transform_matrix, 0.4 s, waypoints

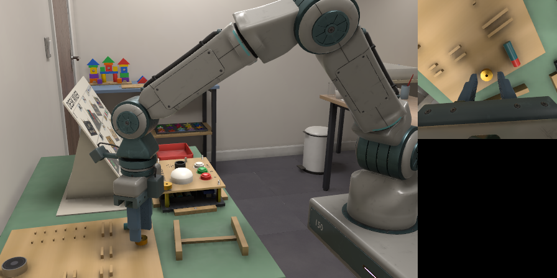R 596 -17 38, 1 0 -100, -51 -86 -1, 37. Base. Camera 640 666 423, -25 -93 -29, -97 26 0
matrix: 0.859 -0.511 0.008 0.596 -0.511 -0.859 0.002 -0.017 0.006 -0.006 -1.000 0.038; gripper: 0.037
base: 0.000 0.000 0.000

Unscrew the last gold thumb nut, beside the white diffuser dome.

matrix: 0.144 -0.990 0.006 0.574 -0.990 -0.144 -0.006 -0.056 0.007 -0.005 -1.000 0.071
